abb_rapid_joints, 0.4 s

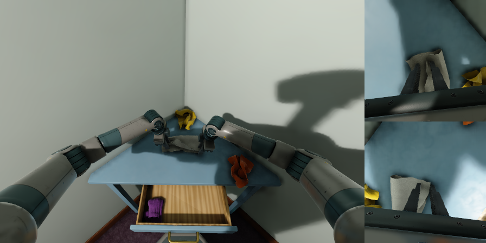R joints 44 27 -69 90 -130 75 -34, 600 -104 821, 13 17 -98, -99 2 -13, 26. L joints 46 23 -66 81 -129 75 -41, 635 87 821, 11 -17 -98, 99 -2 12, 28. Torso joints 875. Base. Head 0 49. Camera 135 0 1597, 66 0 -75, 0 -100 0
T_ROB_R: MoveAbsJ [44.2,27.4,-68.6,89.8,-130.4,74.6,-33.9], vmax, fine, tool0;
T_ROB_R: g_MoveTo 25.7;
T_ROB_L: MoveAbsJ [45.7,22.6,-66.0,81.4,-129.1,74.9,-40.8], vmax, fine, tool0;
T_ROB_L: g_MoveTo 28.3;
Set_torso [874.7];
Set_base [0.0,0.0,0.0];
Set_head [0.0,48.6];

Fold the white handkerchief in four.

T_ROB_R: MoveAbsJ [44.9,26.8,-68.4,88.2,-125.4,77.5,-35.1], vmax, fine, tool0;
T_ROB_L: MoveAbsJ [46.0,22.7,-66.0,80.9,-125.5,78.0,-41.5], vmax, fine, tool0;
T_ROB_L: g_MoveTo 28.4;
Set_base [0.0,-0.1,0.0];
